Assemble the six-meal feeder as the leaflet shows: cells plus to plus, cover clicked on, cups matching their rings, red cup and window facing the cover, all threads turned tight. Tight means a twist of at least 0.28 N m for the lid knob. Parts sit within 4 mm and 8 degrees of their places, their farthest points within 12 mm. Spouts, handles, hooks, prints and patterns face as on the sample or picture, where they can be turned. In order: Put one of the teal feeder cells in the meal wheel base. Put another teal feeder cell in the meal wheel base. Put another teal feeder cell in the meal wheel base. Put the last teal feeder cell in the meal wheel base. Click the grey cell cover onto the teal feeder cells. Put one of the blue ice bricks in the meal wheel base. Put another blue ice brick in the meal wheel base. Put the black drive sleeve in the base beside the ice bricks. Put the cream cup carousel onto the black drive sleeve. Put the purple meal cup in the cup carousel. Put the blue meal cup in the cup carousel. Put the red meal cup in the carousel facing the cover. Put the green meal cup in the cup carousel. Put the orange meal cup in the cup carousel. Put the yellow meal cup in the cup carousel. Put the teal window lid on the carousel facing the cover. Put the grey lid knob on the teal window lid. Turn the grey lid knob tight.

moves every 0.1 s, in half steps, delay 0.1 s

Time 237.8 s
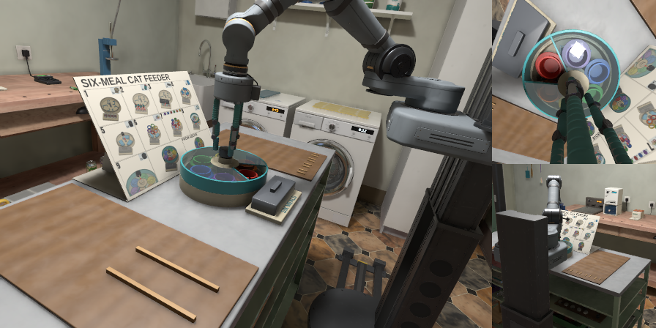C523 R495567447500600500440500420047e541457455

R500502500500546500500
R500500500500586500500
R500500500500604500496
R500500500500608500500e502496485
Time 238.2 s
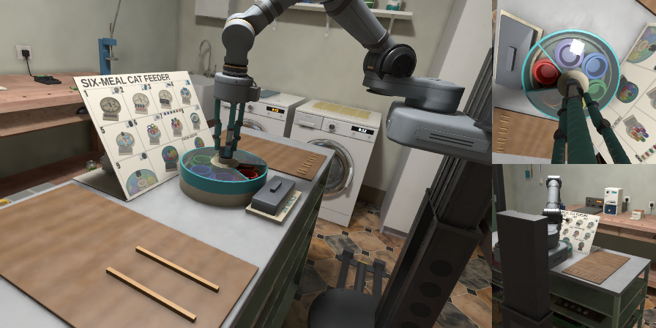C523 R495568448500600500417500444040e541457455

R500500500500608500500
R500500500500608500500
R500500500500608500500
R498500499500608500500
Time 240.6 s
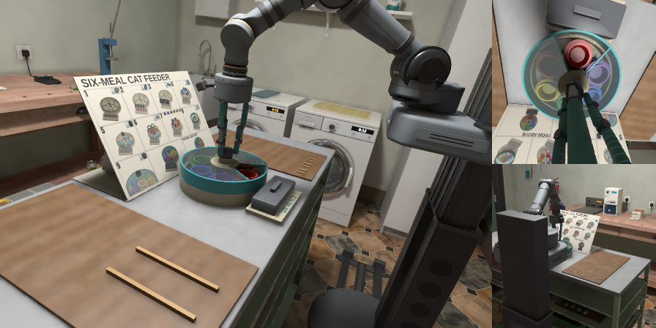C523 R495568448500600500536500407040e545463444

R500498500500562500500
R500498500500522500500
hold
hold
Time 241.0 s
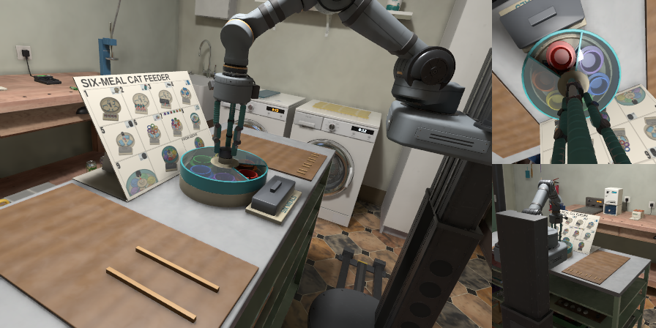C523 R495568448500600500488500401040e546464444

hold
hold
R500496500
hold
hold
R500496500500500500510
R500496500500500500507
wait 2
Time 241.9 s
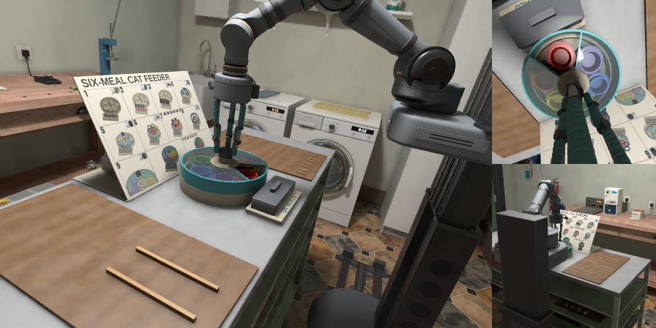C523 R495568448500600500488500401044e546464444

R500500500500476500500
R500500500500432500500
R500500500500402500500
R500500500500394500500
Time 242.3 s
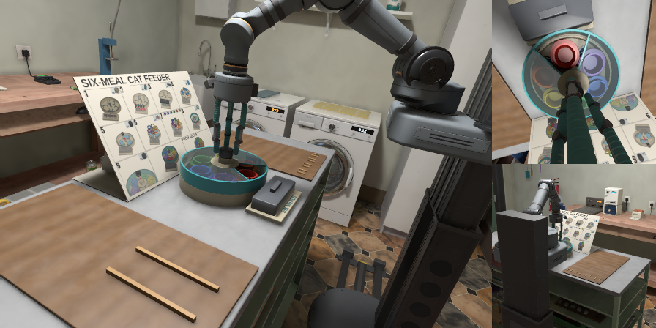C523 R495567447500600500512500401047e546463444

R500500500500392500500
R501502498500392500500
R500500500500392500500
R500500500500392500500
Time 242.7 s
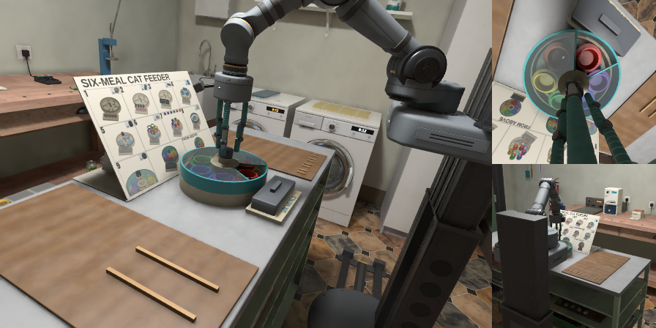C523 R495567447500600500581500441047e544461445

R500500500500392500500
R502500501500392500500
R500500500500392500500
R500500500500394500500e498498503
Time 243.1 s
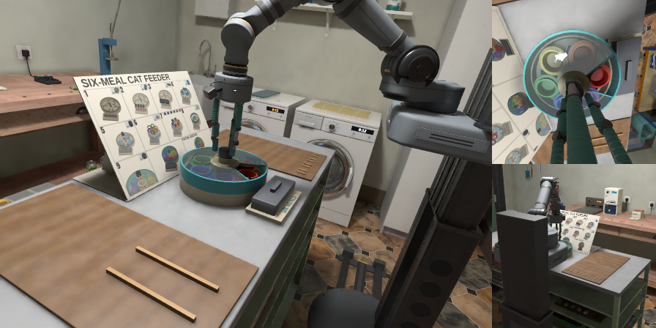C523 R495567447500600500598500520047e543459447

R500500500500394500500
R500500500500392500500
R500500500500392500500
R499500502500392500500
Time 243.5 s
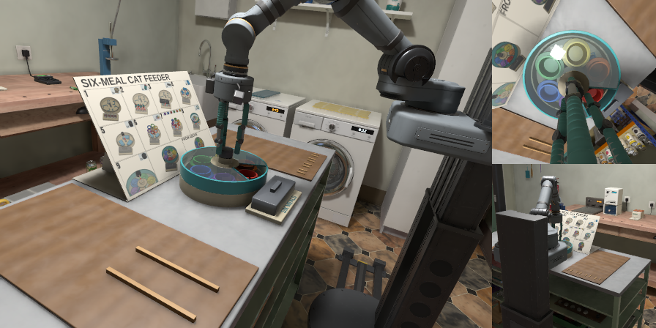C523 R495567447500600500553500585047e543458448

R500500500500392500500
R500500500501394498500
R500500500501394498500
R500500500500392500500
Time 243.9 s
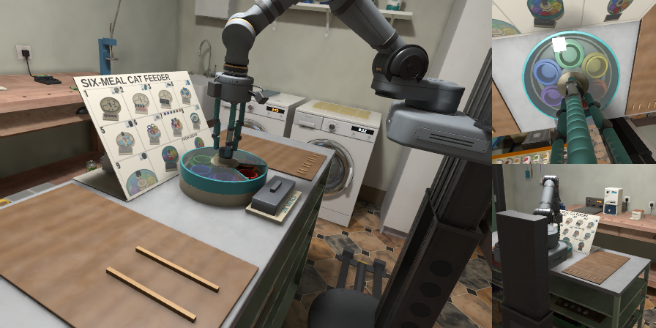C523 R495567447500600500474500597047e542457450

R500500500500392500500
R500500500500392500500
R500500500500392500500
R500500500500392500500
